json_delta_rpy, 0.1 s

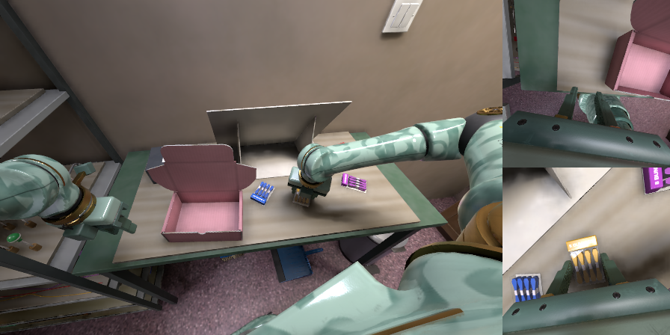R 388 -353 32, 19 -20 -96, -74 -67 0, 53. L 454 149 125, 9 -14 -99, -43 -90 9, 32. Base. Head -27 47. Camera 149 -36 542, 60 -31 -73, -45 -89 0

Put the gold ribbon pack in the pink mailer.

{"right": {"position": {"x": 0.1, "y": -0.5, "z": 10.5}, "grip": 0.46}}
